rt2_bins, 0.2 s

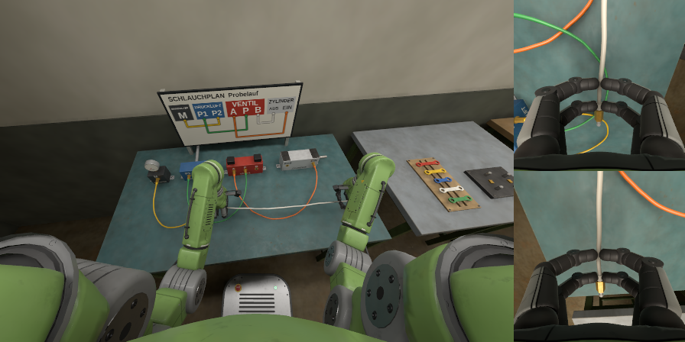R 434 -377 97, 0 0 -100, 100 6 0, 1, tips 18 -9 131, 18 8 131, -18 10 129, -18 -10 130. L 404 147 98, 0 0 -100, -100 -5 0, 1, tips 19 9 131, 18 -8 131, -18 -10 130, -18 10 130. Base. Head 0 54. Camera 107 -1 780, 59 0 -81, 0 -100 0

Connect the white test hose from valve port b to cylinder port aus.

0 128 128 128 128 128 128 255 128 128 128 128 128 128 128 128 128 128 128 128 128 128 128 128 128 128 255 128 128 128 128 128 128 128 128 128 128 128 128 133 127 127 128 128
